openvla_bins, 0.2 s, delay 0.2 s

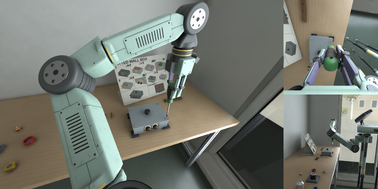R 132 -14 427, 0 79 61, 40 56 -73, 30. Base. Head -16 37. Camera 491, 0 -79 -61

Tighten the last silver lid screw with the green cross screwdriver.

128 128 127 128 56 73 0 128 128 128 128 128
